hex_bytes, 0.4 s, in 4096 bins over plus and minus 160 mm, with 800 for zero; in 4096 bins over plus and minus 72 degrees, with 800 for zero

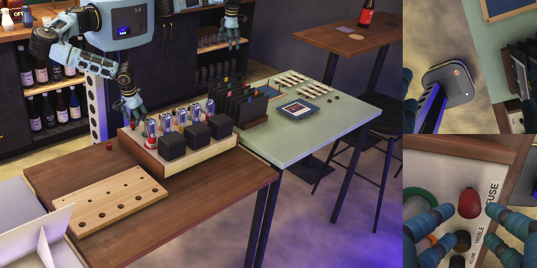R -217 836 1394, 14 97 17, -76 0 65, 30, tips 18 -23 131, 19 23 131, -19 23 131, -19 -22 131. L 175 646 1858, 0 100 0, 39 0 -92, 112, tips 19 66 131, 19 -66 131, -19 -66 131, -19 66 131. Base. Camera 952, 4 54 84, 100 -7 0

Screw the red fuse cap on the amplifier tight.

8097FD811800800800F7C80088180180076D801800768801800880801800800800800800800000800800800800800800800800800800800800800800800
